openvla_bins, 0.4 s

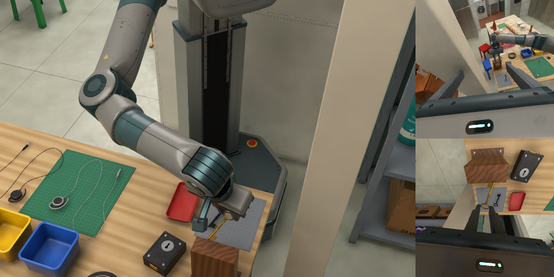R 50 163 1095, 19 41 89, -86 -36 35, 26. L 255 -328 1016, -28 94 -19, -91 -20 35, 128. Camera 1064, 0 -70 -71

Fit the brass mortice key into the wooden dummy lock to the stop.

113 148 116 127 97 95 0 128 128 128 128 128 128 255
